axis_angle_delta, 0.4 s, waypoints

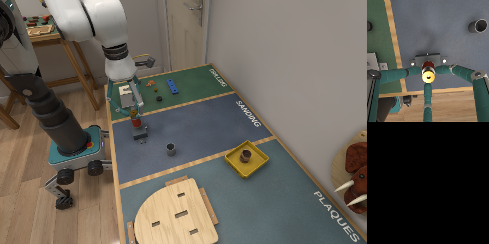R 415 -411 103, 0 0 -100, -58 -81 0, 31, tips 0 -22 199, 19 11 199, -19 11 200. Base. Camera 431 -893 534, 21 65 -73, 94 -33 -2

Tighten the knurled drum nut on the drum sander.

position: 0.0 -0.1 0.1; rotation: 0.00 -0.01 1.00 38.8; gripper: 1.8; thumb: 0.0 0.7 0.0; index: -0.6 -0.3 0.0; middle: 0.5 -0.3 0.0
base: 0.0 0.0 0.0
